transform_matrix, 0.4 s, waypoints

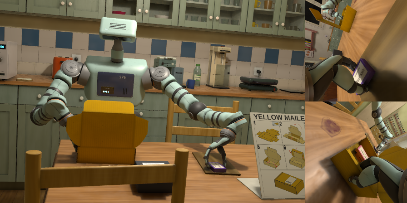R 564 -133 36, 19 2 -98, -9 100 0, 3, tips 16 32 104, 20 48 105, 4 48 104. L 661 417 24, 38 6 -92, -16 99 0, 52, tips 13 -7 105, 18 -71 105, 3 -73 105. Base. Camera 2028 -8 460, -98 11 -14, 10 99 8
right matrix: -0.978 -0.092 0.190 0.564 -0.089 0.996 0.020 -0.133 -0.191 0.003 -0.982 0.036; gripper: 0.003; thumb: 0.016 0.032 0.104; index: 0.020 0.048 0.105; middle: 0.004 0.048 0.104
left matrix: -0.910 -0.157 0.383 0.661 -0.144 0.988 0.065 0.417 -0.389 0.004 -0.921 0.024; gripper: 0.052; thumb: 0.013 -0.007 0.105; index: 0.018 -0.071 0.105; middle: 0.003 -0.073 0.105
base: 0.000 0.000 0.000

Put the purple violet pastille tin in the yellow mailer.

right matrix: -0.978 -0.092 0.189 0.564 -0.089 0.996 0.021 -0.133 -0.190 0.004 -0.982 0.036; gripper: 0.000; thumb: 0.019 0.060 0.089; index: 0.016 0.029 0.096; middle: 0.004 0.040 0.100
left gripper: 0.032; thumb: 0.014 -0.023 0.103; index: 0.017 -0.059 0.104; middle: 0.003 -0.066 0.104
